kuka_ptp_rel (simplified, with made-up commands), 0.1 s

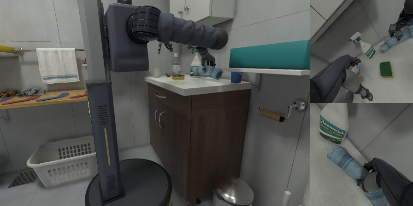R joints 81 9 -80 78 48 -77 60, 630 57 928, 0 0 -100, 99 17 0, 9, tips 16 37 123, 21 61 125, 4 62 124, -12 59 122, -27 61 110. L joints 57 80 -26 133 74 -86 46, 443 319 1082, 14 -1 -99, -99 1 -14, 96, tips 15 12 123, 21 -106 124, 4 -107 125, -12 -107 121, -28 -101 104. Torso joints 639. Base. Camera -173 -810 1000, 40 88 -26, 91 -42 -3

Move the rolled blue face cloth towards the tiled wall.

R: PTP_REL {A1 0.03, A2 -1.12, A3 0.18, A4 -3.24, A5 -0.05, A6 0.98, A7 -1.08}
R: GRIP(0.0)
